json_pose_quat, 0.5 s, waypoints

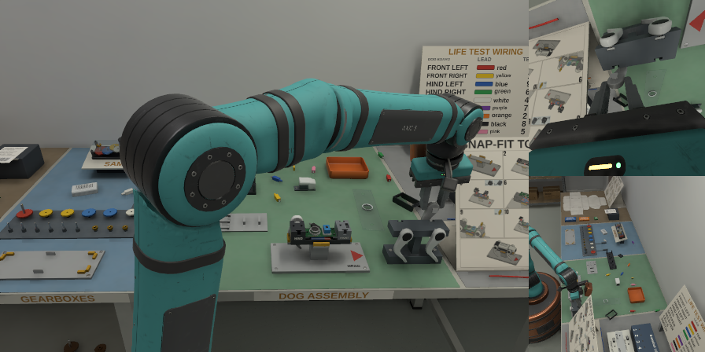R 617 -402 134, 23 -5 -97, -28 95 -12, 27. Camera -208 -238 616, 84 24 -48, 27 -96 0
{"arm": {"position": [0.617, -0.402, 0.134], "rotation": [0.111, -0.146, 0.982, -0.043], "gripper": 0.027}}

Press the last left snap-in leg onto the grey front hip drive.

{"arm": {"position": [0.597, -0.334, 0.214], "rotation": [0.108, -0.144, 0.983, -0.043], "gripper": 0.021}}
